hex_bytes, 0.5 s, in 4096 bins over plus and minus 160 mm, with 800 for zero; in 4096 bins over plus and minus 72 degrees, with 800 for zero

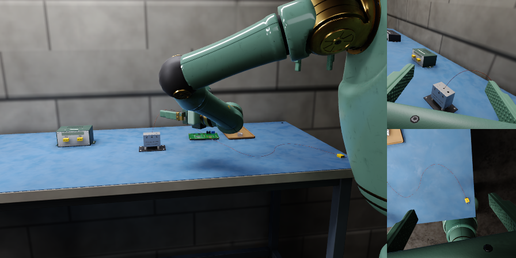R 412 80 1138, 0 100 0, 97 0 23, 110. L -60 212 1061, -79 1 62, 62 0 79, 110. Base. Camera 367, 0 25 97, 100 1 0

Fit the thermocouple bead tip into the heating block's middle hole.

done
